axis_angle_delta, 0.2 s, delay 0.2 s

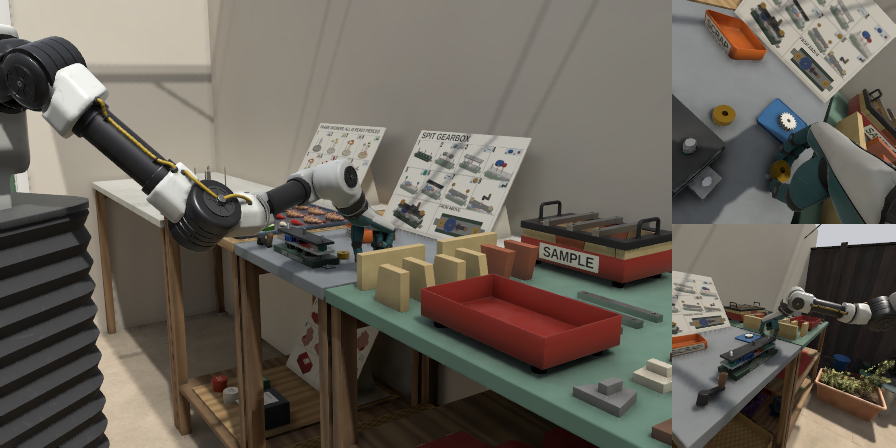R 506 -551 16, 0 0 -100, 89 -45 0, 24, tips 15 27 124, 24 65 126, 6 66 125, -10 43 56, -22 41 51. Base. Camera -785 -1014 386, 90 38 -20, 38 -92 -1

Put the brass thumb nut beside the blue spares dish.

position: 0.2 0.6 3.0; rotation: 0.14 0.10 -0.99 0.8; gripper: 3.5; thumb: 0.0 -0.8 0.0; index: 0.0 1.0 -0.1; middle: 0.0 1.0 0.0; ring: 0.0 -0.2 0.4; little: 0.0 -0.1 0.4
base: 0.0 0.0 0.0
